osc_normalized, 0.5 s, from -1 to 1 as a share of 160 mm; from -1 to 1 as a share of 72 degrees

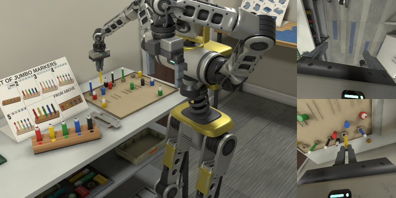R 82 -691 149, 0 -17 -98, 100 4 0, 11. L 389 259 517, 0 0 -100, 0 100 0, 110. Base. Camera 971 969 935, -52 -71 -47, -79 61 -4

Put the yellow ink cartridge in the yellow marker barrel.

[0.536, 0.379, 0.312, 0.012, 0.003, 0.207, 0.99, 0.000, 0.000, 0.000, 0.000, 0.000, 0.000, -1.00, 0.000, 0.000, 0.000]
